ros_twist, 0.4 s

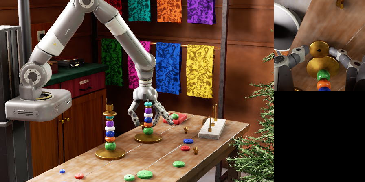R 500 205 49, 0 0 -100, 98 17 0, 48, tips 0 -37 176, 30 120 162, 0 34 178, -30 121 160. Camera 934 -1740 669, -23 95 -23, 97 24 0

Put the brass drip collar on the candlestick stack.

twist: {linear: {x: 0.002, y: -0.006, z: 0.087}, angular: {x: 0.00, y: 0.00, z: 0.00}}
gripper: {position: 0.033}
thumb: {thumb_x: 0.000, thumb_y: 0.002, thumb_z: 0.001}
index: {index_x: 0.000, index_y: -0.021, index_z: 0.014}
middle: {middle_x: 0.000, middle_y: 0.000, middle_z: 0.000}
ring: {ring_x: 0.000, ring_y: -0.023, ring_z: 0.018}
